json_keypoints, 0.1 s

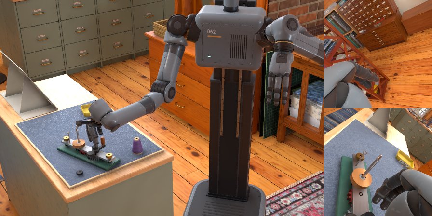R 473 -501 104, 0 0 -100, -80 -60 0, 38, tips 17 20 124, 26 74 125, 6 74 125, -13 40 67. L 565 219 443, 0 1 -100, -100 1 0, 96, tips 17 13 122, 29 -106 123, 6 -107 125, -18 -107 121. Base. Camera 1977 253 1094, -85 -26 -45, -27 96 -3
{"right": {"points": [473.5, -501.2, 224.5, 496.3, -484.0, 104.4, 450.3, -518.6, 104.5], "thumb": [16.9, 19.5, 123.5], "index": [26.0, 73.6, 124.7], "middle": [5.6, 73.7, 124.8], "ring": [-13.1, 40.3, 67.2]}, "left": {"points": [565.3, 217.9, 562.7, 507.1, 219.4, 442.9, 623.1, 218.5, 442.6], "thumb": [16.9, 12.7, 122.0], "index": [29.1, -106.0, 123.5], "middle": [5.6, -106.9, 124.6], "ring": [-18.0, -107.0, 121.0]}, "base": [0.0, 0.0, 0.000]}

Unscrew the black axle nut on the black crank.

{"right": {"points": [473.9, -501.1, 218.6, 493.5, -486.4, 98.6, 454.1, -516.0, 98.7], "thumb": [16.9, 27.5, 122.5], "index": [26.0, 69.6, 123.7], "middle": [5.6, 69.7, 123.8], "ring": [-13.1, 40.2, 66.2]}, "left": {"points": [565.2, 217.4, 562.9, 506.9, 218.9, 443.0, 622.9, 218.1, 442.8]}}
